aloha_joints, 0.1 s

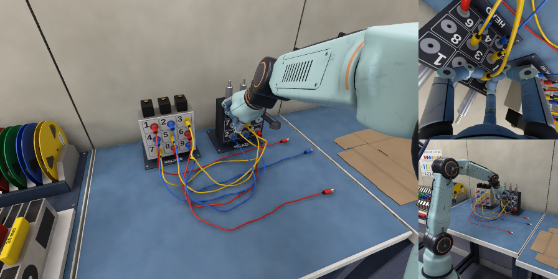R joints 10 0 101 19 26 -122, 577 -65 145, 67 1 -74, -12 99 -11, 8, tips 0 -16 134, 10 7 130, -2 8 130. Torso joints 107. Base. Head -18 38. Camera 72 182 488, 75 -24 -61, -31 -95 0
[0.172, -0.003, 1.761, 0.330, 0.460, -2.133, 0.06, 0.000, -0.016, 0.134, 0.010, 0.007, 0.130, -0.002, 0.008, 0.130, 0.107, 0.000, 0.000, 0.000, -0.313, 0.664]

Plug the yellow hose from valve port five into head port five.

[0.161, 0.029, 1.719, 0.318, 0.461, -2.124, 0.10, 0.000, 0.010, 0.112, -0.015, -0.009, 0.105, 0.016, -0.010, 0.105, 0.107, 0.000, 0.000, 0.000, -0.313, 0.664]
